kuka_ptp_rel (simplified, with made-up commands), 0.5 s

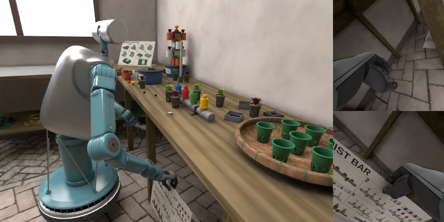R joints 10 45 -33 88 -36 -19 86, 455 -347 325, 16 1 -99, 99 3 16, 0, tips 14 40 124, 23 51 125, 6 52 125. L joints 27 44 -53 95 -9 -19 48, 477 194 355, 14 -9 -99, -86 49 -17, 33, tips 15 -23 124, 24 -71 126, 6 -71 126. Torso joints 26. Base. Camera 101 -1128 1078, 36 87 -34, 92 -38 1

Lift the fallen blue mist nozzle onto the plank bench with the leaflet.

R: PTP_REL {A1 0.03, A2 0.11, A3 -0.07, A4 0.12, A5 0.11, A6 -0.09, A7 -0.01}
L: GRIP(34.0)
SET_base({forward -51.2, left -30.1, turn_left 2.35})
